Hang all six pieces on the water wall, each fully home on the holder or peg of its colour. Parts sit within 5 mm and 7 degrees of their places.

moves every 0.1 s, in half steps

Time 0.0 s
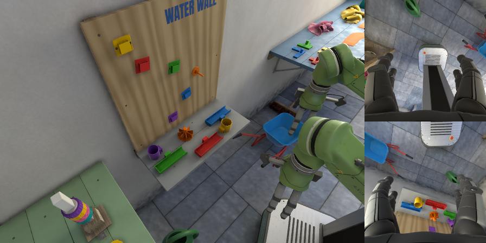C549 R601641371500600500456500410126t518426647i518574647m482574647r482426647e668606344 L563641305500600500543500590127t518574647i518426647m482426647r482574647e618605258

L501500498
B503502497
R503498499 B509507490
B519514481
B529522472
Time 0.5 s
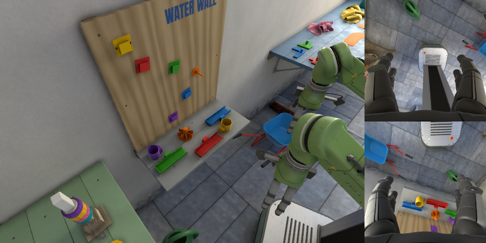C549 R600641372499600500453499412126t518426647i518574647m482574647r482426647e665606343 L559641307499600500547500588127t518574647i518426647m482426647r482574647e613605259

B538528463
B545532456
L493502501 B550535451
B553537449
B554538447
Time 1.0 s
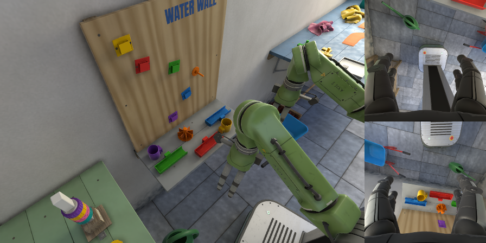C549 R581641377500600500439500421126t518426647i518574647m482574647r482426647e644606337 L530641320500600500561500579127t518574647i518426647m482426647r482574647e579605263

B554538447
B551536449
B547533454
B541529460
B533524468
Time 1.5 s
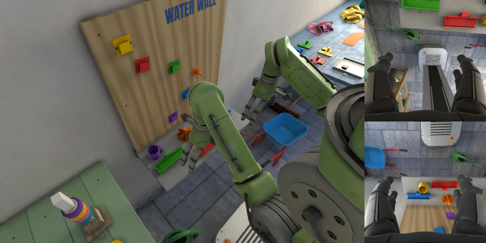C549 R566641385501600500426500433126t518426647i518574647m482574647r482426647e620606336 L506642339501600500574500567127t518574647i518426647m482426647r482574647e543605274

B524517476
B514510486
hold
hold
hold
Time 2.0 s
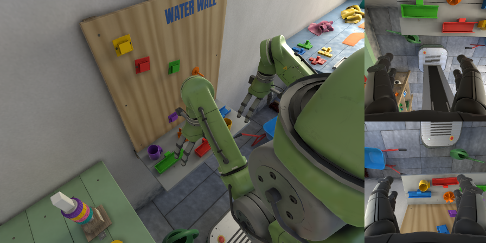C549 R564641387500600500424500435126t518426647i518574647m482574647r482426647e614606336 L502641343500600500576500565127t518574647i518426647m482426647r482574647e534605278

hold
hold
hold
hold
hold
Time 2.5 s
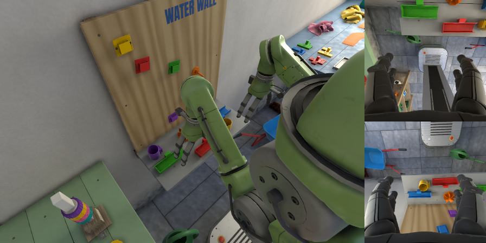C549 R564641387500600500424500435126t518426647i518574647m482574647r482426647e614606336 L502642343500600500576500565127t518574647i518426647m482426647r482574647e534605278

hold
R487508502t500501500i500499500m500499500r500501500
R469518506t500507500i500494500m500494500r500506500
R454526510502498501500t500512500i500488500m500488500r500512500
R448528513503496504500t500511500i500489500m500489500r500511500
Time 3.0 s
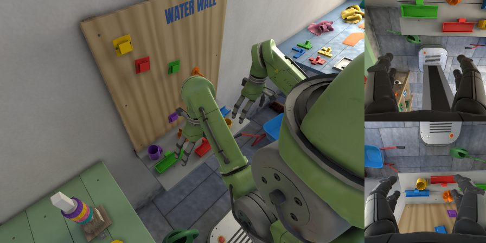C549 R557646389500600500424500435112t518436647i518564647m482564647r482436647e611609340 L502641343500600500576500565127t518574647i518426647m482426647r482574647e534605278

R446530512503496504500t500509499i500490499m500490499r500510499e472524523
R448530513503496504500t500506500i500489500m500489500r500511500e475516521
R449530511503494506500t500505500i500489500m500489500r500511500e476516519
R449528511505494507500t500505500i500488500m500488500r500512500
R449528511505494507500t500507500i500489500m500489500r500511500
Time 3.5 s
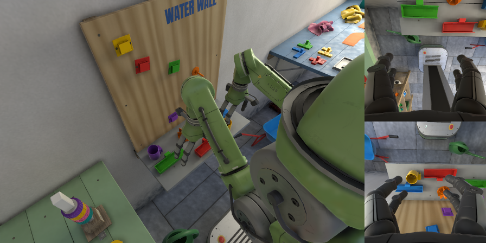C549 R542654393496600503428499431085t518446647i518548647m482548647r482452647e603614346 L502641343500600500576500565127t518574647i518426647m482426647r482574647e534606278

R449530511504494505500t500508500i500489500m500489500r500511500
R449530511504494505500t500508500i500490500m500490500r500510500
R449530511503494506500t500509500i500495500m500495500r500505500
R449530511503494506500t500509500i500496500m500496500r500504500
R449530511503494506500t500509500
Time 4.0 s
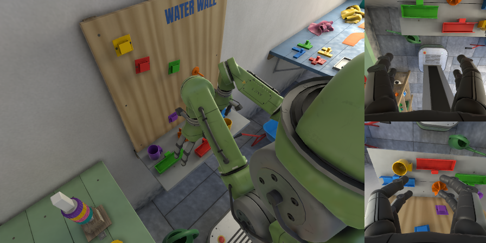C549 R528662396493600505431499427061t518460647i518537647m482537647r482463647e595620351 L502641343500600500576500565127t518574647i518426647m482426647r482574647e534606278

R449530511506494506500t500507500i500486498m500486498r500514498
R449530511506494506500t500501500i500499500m500499500r500501500
R450530512504494505500t500501500
R450530512503494506500
R449530511505494507500
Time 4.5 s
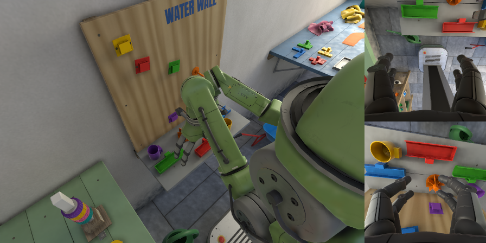C549 R515670399489599508435499424054t518464647i518535647m482535647r482465647e586622355 L502641343500600500576500565127t518574647i518426647m482426647r482574647e534606278

R450532512506496506500
R450532512504496505500
R450532512504494505500
R450532512504494505500
R450532512504494505500
